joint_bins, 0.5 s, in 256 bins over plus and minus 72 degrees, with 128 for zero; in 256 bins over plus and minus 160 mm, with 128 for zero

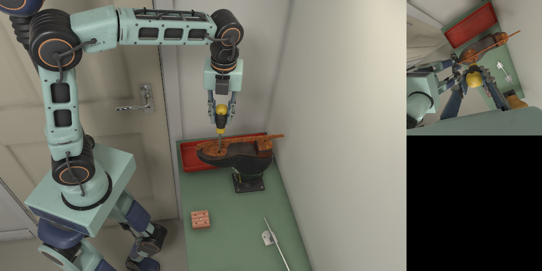R joints -39 6 0 97 0 77 -66, 362 260 1195, 1 0 -100, 97 25 1, 32. Torso joints 388. Base. Camera 542 -382 1891, -22 61 -76, 94 34 0

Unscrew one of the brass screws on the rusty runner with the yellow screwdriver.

111 128 110 127 130 129 232 0 127 128 128 128
